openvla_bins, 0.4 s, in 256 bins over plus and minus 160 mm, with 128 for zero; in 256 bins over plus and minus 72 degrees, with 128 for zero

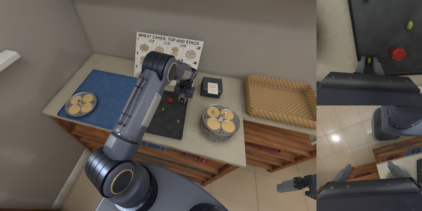R 403 257 398, 0 59 81, -89 -37 27, 110. L 150 -30 914, 0 59 81, -92 -31 22, 24. Base. Head 27 54. Camera 739, 0 -59 -81

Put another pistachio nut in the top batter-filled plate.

128 128 128 128 128 128 255 128 128 128 128 128 129 21 128 128 128 128 128
